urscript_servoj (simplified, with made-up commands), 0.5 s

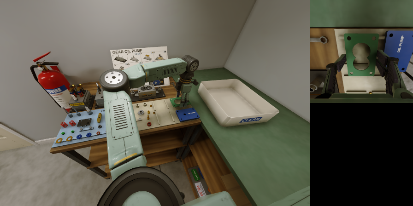R joints -10 105 91 91 75 89 13, 666 -324 46, 0 0 -100, -100 7 0, 80. Torso joints 598. Camera 234 -23 511, 68 -20 -70, -28 -96 0
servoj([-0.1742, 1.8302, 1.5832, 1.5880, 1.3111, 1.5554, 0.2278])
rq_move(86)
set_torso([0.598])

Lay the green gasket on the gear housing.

servoj([-0.3005, 1.8873, 1.5134, 1.4489, 1.2615, 1.6639, 0.4643])
rq_move(92)
